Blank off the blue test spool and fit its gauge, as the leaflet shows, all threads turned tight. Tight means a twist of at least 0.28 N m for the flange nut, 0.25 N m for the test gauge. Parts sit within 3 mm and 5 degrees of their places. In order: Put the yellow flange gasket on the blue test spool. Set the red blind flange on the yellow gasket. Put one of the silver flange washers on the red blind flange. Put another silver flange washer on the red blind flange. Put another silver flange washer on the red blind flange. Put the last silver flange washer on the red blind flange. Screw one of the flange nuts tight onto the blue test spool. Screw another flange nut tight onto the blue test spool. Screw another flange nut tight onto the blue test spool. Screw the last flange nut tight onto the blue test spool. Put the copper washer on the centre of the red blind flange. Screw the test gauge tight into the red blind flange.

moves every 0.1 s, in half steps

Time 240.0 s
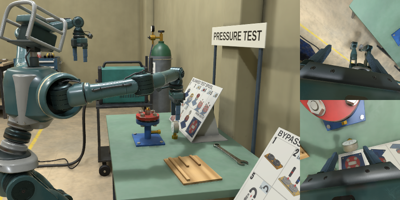C512 R533598603500600500483500599079e494546539 L399534677501600500566499425110e328498661

R500504500
R500522500
R498542500
R500554500
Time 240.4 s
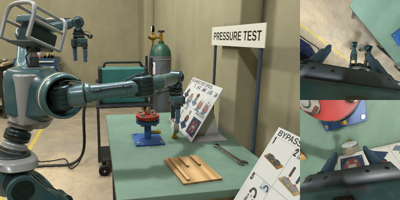C512 R533604603500600500483500598079e495548539 L399534677501600500566499425110e328498661

R500552500
R500544502
R500532502
R500522500
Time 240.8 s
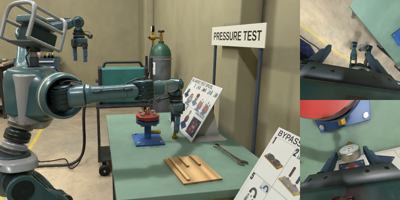C512 R533612604500600500483500598079e495552539 L399534677501600500566499425110e328498661

R500516500
R500510500
R500504500
hold
hold
